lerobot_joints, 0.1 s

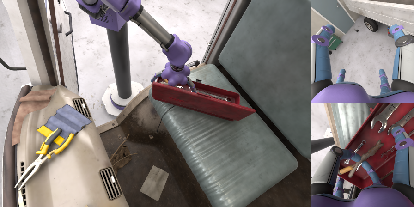R joints -26 145 107 -48 55 -97, 533 -391 40, 4 11 -99, 1 -99 -11, 11, tips 0 -18 162, 115 0 177, -1 12 163, -115 1 177. L joints 52 95 103 -147 114 -87, 473 685 491, 73 42 -54, 57 -80 15, 195, tips 0 110 179, 110 0 179, 0 -110 179, -110 0 179. Camera 580 -965 817, -11 49 -86, 93 35 8
{"right_j1.pos": -25.9, "right_j2.pos": 145.1, "right_j3.pos": 107.4, "right_j4.pos": -48.4, "right_j5.pos": 54.9, "right_j6.pos": -97.5, "right_grip.pos": 6, "right_thumb_x.pos": 0.0, "right_thumb_y.pos": -18.4, "right_thumb_z.pos": 162.5, "right_index_x.pos": 115.5, "right_index_y.pos": 0.0, "right_index_z.pos": 177.3, "right_middle_x.pos": -0.8, "right_middle_y.pos": 12.3, "right_middle_z.pos": 162.8, "right_ring_x.pos": -115.3, "right_ring_y.pos": 0.5, "right_ring_z.pos": 176.8, "left_j1.pos": 52.3, "left_j2.pos": 95.4, "left_j3.pos": 102.9, "left_j4.pos": -146.8, "left_j5.pos": 114.2, "left_j6.pos": -87.3, "left_grip.pos": 100, "left_thumb_x.pos": 0.0, "left_thumb_y.pos": 109.8, "left_thumb_z.pos": 178.8, "left_index_x.pos": 109.9, "left_index_y.pos": 0.0, "left_index_z.pos": 178.8, "left_middle_x.pos": 0.0, "left_middle_y.pos": -109.9, "left_middle_z.pos": 178.8, "left_ring_x.pos": -109.9, "left_ring_y.pos": 0.0, "left_ring_z.pos": 178.8}

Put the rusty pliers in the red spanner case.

{"right_j1.pos": -26.4, "right_j2.pos": 145.0, "right_j3.pos": 107.6, "right_j4.pos": -48.5, "right_j5.pos": 53.9, "right_j6.pos": -97.0, "right_grip.pos": 0, "right_thumb_x.pos": 0.0, "right_thumb_y.pos": -8.4, "right_thumb_z.pos": 155.5, "right_index_x.pos": 115.2, "right_index_y.pos": 0.0, "right_index_z.pos": 177.4, "right_middle_x.pos": 0.2, "right_middle_y.pos": -2.7, "right_middle_z.pos": 151.8, "right_ring_x.pos": -115.0, "right_ring_y.pos": 0.4, "right_ring_z.pos": 176.9, "left_j1.pos": 52.4, "left_j2.pos": 95.3, "left_j3.pos": 102.9, "left_j4.pos": -146.9, "left_j5.pos": 114.3, "left_j6.pos": -87.4, "left_grip.pos": 100, "left_thumb_x.pos": 0.0, "left_thumb_y.pos": 109.8, "left_thumb_z.pos": 178.8, "left_index_x.pos": 109.9, "left_index_y.pos": 0.0, "left_index_z.pos": 178.8, "left_middle_x.pos": 0.0, "left_middle_y.pos": -109.9, "left_middle_z.pos": 178.8, "left_ring_x.pos": -109.9, "left_ring_y.pos": 0.0, "left_ring_z.pos": 178.8}
